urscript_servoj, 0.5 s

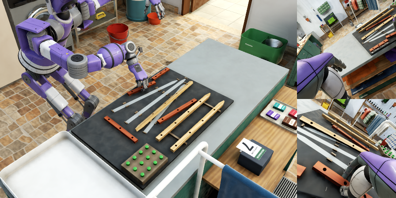R joints 118 22 -92 92 50 -94 101, 602 -60 28, 0 0 -100, 86 -50 0, 15, tips 15 31 124, 23 61 125, 6 61 125, -10 43 56. L joints 123 85 -60 106 94 -83 8, 472 387 229, 0 0 -100, -97 25 0, 96, tips 15 12 123, 21 -106 124, 4 -106 125, -13 -107 122. Torso joints 341. Base. Camera 1139 -1173 1007, -31 69 -65, 91 41 0
servoj([2.0632, 0.3805, -1.6035, 1.6090, 0.8653, -1.6377, 1.7557]) # right
rq_move(215) # right
set_thumb([0.015, 0.031, 0.124]) # right
set_index([0.023, 0.061, 0.125]) # right
set_middle([0.006, 0.061, 0.125]) # right
set_ring([-0.010, 0.043, 0.056]) # right
servoj([2.1463, 1.4793, -1.0472, 1.8481, 1.6349, -1.4428, 0.1419]) # left
rq_move(0) # left
set_thumb([0.015, 0.012, 0.123]) # left
set_index([0.021, -0.106, 0.124]) # left
set_middle([0.004, -0.106, 0.125]) # left
set_ring([-0.013, -0.107, 0.122]) # left
set_torso([0.341])
set_base([0.000, 0.000, 0.0000])

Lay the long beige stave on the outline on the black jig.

servoj([2.0670, 0.3818, -1.5995, 1.6116, 0.8692, -1.6423, 1.7528]) # right
rq_move(200) # right
set_thumb([0.015, 0.028, 0.124]) # right
set_index([0.023, 0.065, 0.125]) # right
set_middle([0.006, 0.065, 0.125]) # right
set_ring([-0.010, 0.042, 0.056]) # right
